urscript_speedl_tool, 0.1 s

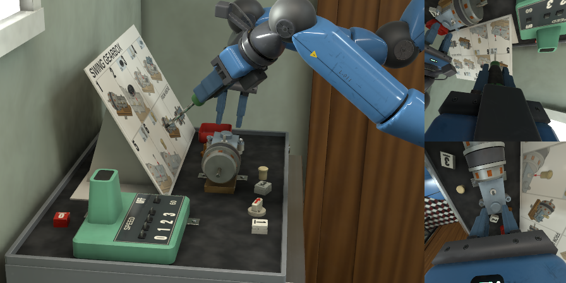R 44 481 1426, -12 99 7, -99 -13 10, 32. L 0 358 1219, -58 67 46, -62 0 -79, 30. Base. Camera 596, 1 35 94, 100 -2 0

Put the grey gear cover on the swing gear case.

speedl(in_tool([-0.003, -0.002, 0.065, 0.00, 0.00, 0.00]), a=5) # right
rq_move(170) # right
speedl(in_tool([0.000, 0.000, 0.000, 0.00, 0.00, 0.00]), a=5) # left
rq_move(255) # left
set_base([0.000, 0.000, 0.00])
